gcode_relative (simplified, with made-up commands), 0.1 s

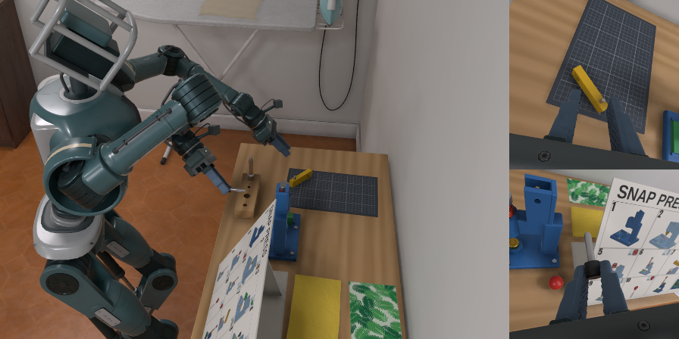R 361 -93 246, 59 -52 -62, -21 -84 50, 15. L 581 235 118, 66 -23 -72, -19 -97 14, 30. Base. Camera 297 -1214 1173, 10 79 -61, 99 -12 1

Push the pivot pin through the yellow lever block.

T1 G91 G1 X0.0 Y0.0 Z0.0 A0.0 B0.0 C0.0 S0.0
T2 G91 G1 X1.3 Y-6.9 Z1.0 A0.7 B2.8 C5.9 S27.1
